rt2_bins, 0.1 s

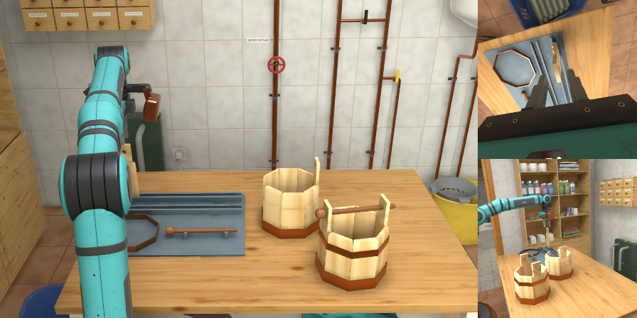R 812 175 221, 0 0 -100, 100 6 0, 35. Camera -487 -275 829, 89 8 -46, 8 -100 -2

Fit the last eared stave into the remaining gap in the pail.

0 128 128 121 128 128 128 175
